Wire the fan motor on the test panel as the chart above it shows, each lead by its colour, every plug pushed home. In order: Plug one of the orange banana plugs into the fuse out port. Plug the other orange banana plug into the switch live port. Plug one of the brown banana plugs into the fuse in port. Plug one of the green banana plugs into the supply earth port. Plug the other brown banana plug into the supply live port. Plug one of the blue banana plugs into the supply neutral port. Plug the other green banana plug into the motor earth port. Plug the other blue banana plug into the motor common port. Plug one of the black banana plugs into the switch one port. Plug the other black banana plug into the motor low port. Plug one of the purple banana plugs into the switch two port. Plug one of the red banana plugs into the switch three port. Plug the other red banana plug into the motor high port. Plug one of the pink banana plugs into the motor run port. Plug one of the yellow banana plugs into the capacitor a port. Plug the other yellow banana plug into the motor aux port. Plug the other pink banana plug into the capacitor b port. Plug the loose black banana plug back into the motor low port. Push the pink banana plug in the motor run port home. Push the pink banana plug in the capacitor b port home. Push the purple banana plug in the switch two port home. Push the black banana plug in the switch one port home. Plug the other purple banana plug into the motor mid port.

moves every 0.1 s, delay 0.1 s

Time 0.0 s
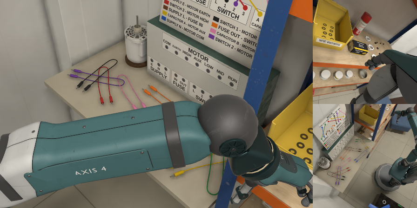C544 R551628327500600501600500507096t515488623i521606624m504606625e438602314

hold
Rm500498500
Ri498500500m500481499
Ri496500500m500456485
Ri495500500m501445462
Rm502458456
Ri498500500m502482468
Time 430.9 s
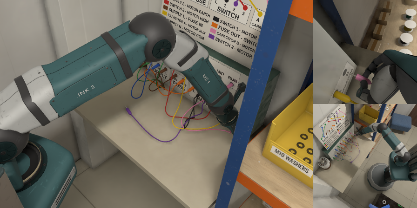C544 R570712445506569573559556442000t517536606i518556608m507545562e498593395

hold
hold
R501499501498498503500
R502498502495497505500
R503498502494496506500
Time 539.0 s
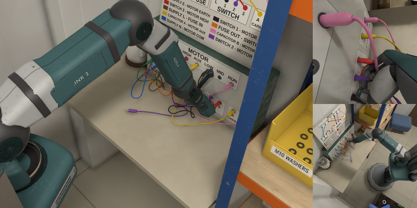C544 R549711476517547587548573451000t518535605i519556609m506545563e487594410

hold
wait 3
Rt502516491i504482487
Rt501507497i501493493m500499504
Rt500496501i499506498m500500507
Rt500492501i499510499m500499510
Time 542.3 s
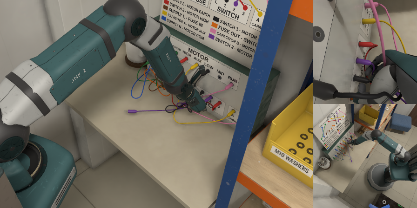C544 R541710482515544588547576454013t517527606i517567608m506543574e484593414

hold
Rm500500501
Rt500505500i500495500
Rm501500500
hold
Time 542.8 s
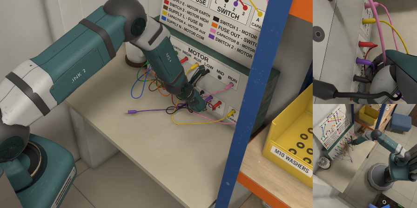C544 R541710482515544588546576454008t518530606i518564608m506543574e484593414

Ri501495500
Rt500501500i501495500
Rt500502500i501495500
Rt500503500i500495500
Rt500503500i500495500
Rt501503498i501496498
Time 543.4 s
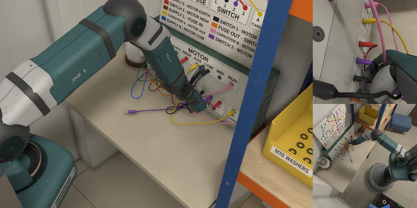C544 R541710482515544588546576454002t517534607i518557608m507543574e484593414

Rt501511494i502489493m500500497
Rt502518489i504483488
Rt502519489i504482487m500500497
Rm500500497
Ri504481487m500500497
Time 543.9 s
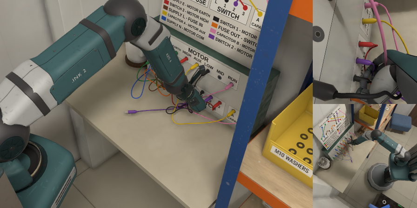C544 R541711482515544588546576454000t518535606i519557609m507544569e484593414

Rm500500497
Rm500500497
hold
Rm500500497
hold
R501499502m500500497
R502498504
R503497506500500500500
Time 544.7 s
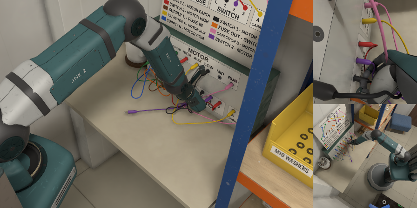C544 R541711482515544588546576454000t518535606i519557609m507544564e484593414

R504497507m500501499
R506497508
R506497508
R507497509
hold
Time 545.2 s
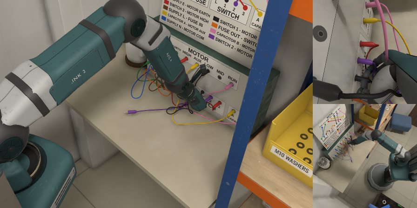C544 R542710483515545588545576453000t517536605i518557609m507545563e484594414

hold
R504498506
R502499505
R501499503
R500499502
hold
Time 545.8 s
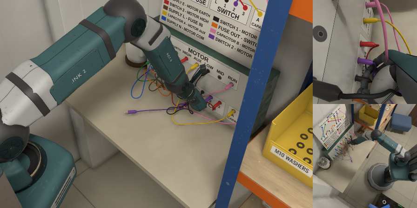C544 R542710483515544588546576454000t517536605i519557609m507545563e484594414

hold
R500500500500500500500
hold
hold
hold
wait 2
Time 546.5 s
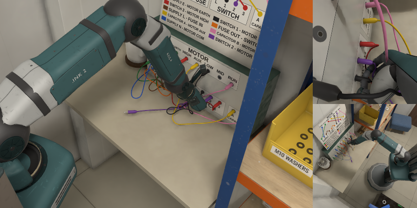C544 R542710483515545588546576454000t517536605i519557609m507545563e484594414

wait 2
Rt503518490i504480486
Rt502514492i503484488m500500501
Rt501504497i501495494m500499505
Rt501495501i499506498m499499509
Rt500492502i498509499m499500508
Rt500491502i498510500m499501506
Ri499506500m500500505
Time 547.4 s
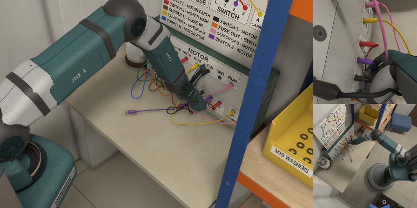C544 R542710483515545588546576454013t517528607i517567608m506544572e484594414

Rt500498500i500501500m500500505
Rm500500505
R498499498m500500504
R496498494
R495497490m500500501
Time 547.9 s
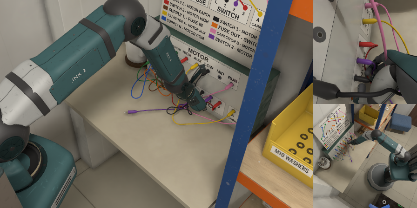C544 R541710482515545588546576454013t517527607i517567608m506544577e483592413

R495497487500501500500
R498498486500502500500m500499498
R503498486500502500500
R507498486500503500500m500500498
R509498486500503500500
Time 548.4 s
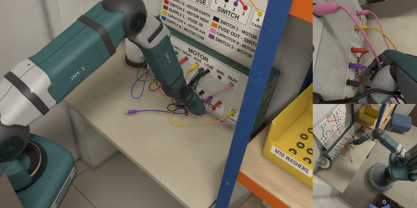C544 R541709475518545588544576452013t517527607i517567608m506543576e484589411

R509496487500503500500m500501499
R508493487
R506491487500502500500i500500499m500500499
R504490488
R502491491500501500500i500499497
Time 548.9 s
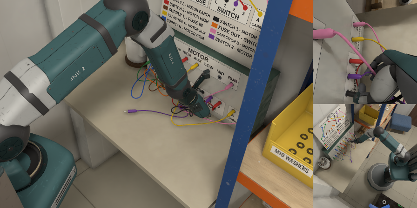C544 R545705469522545587543576451013t517527607i517567608m506543574e485586408

hold
R500499498i500500499
Ri500500501
hold
hold
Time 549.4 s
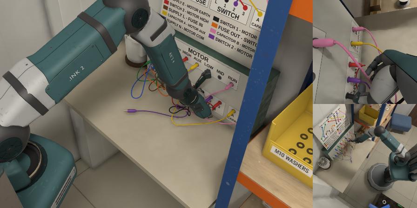C544 R545704468522544587543576450013t517527607i517567608m506543574e486584407

R500493496
R499486492500501500500
R499481488500502500500
R498481486500502500500
R498482484500502500500
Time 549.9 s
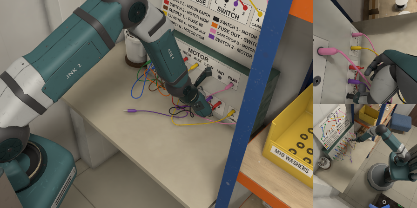C544 R545698464524544586542576450013t517527607i517567608m506543574e484578404

R498485481500503500500
R499488478500503500500
R498490477500503500500
R496491478500503500500
R495492478500503500500
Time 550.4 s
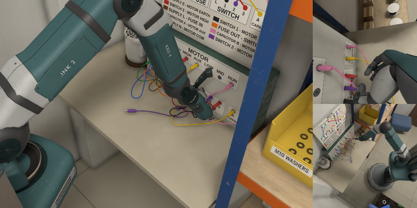C544 R544691453528544585539576448013t517527607i517567608m506543574e483570398

R493493478500503500500
R490493478
R489493479500502500500
R488494479500502500500
R490495482500502500500
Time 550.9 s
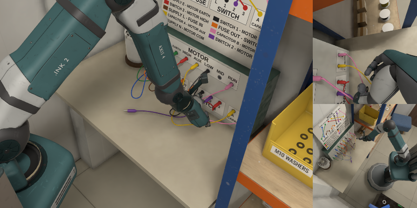C544 R539688441532544584537576446013t517527607i517567608m506543574e480563393

R492496486
R496498493
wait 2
R500500500
hold
R495501498498497499500t500501500
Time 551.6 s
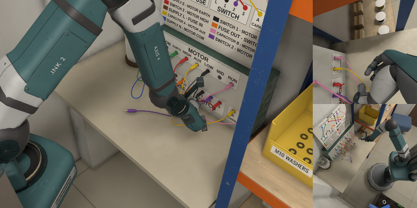C544 R537687438533544584536576446013t517527607i517567608m506543574e480561391

R486502496495491497500
R473504492490482493500
R459506489486473489500
R451509490482466486500
R450512495480461485500
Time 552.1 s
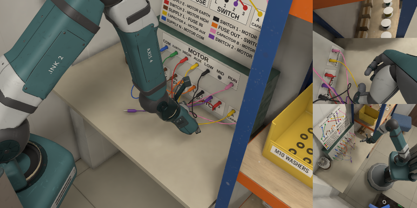C544 R523689433514555582561561449012t517528607i517567608m506543574e477559391

R454515504479457484500
R459518514479455483500
R464520521480455483500
R467521525481455482500
R468521527482454482500
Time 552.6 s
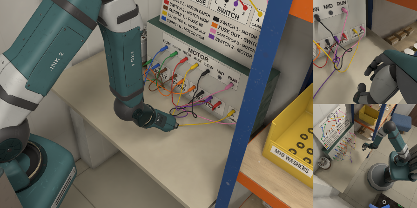C544 R501699436481583553597524498012t517528607i517567608m506543574e475564400

R468521528482453481500
R468522530483453480500
R468524534485453480500
R472525537488459483500
R479524537491468487500
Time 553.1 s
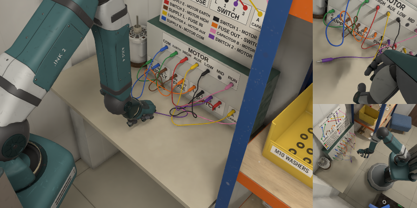C544 R486711449488599510572502569012t517528607i517567608m506543574e467573415

R485520532494478491500
R490515525497485494500
R493509515499492497500
R496503507500497499500
hold
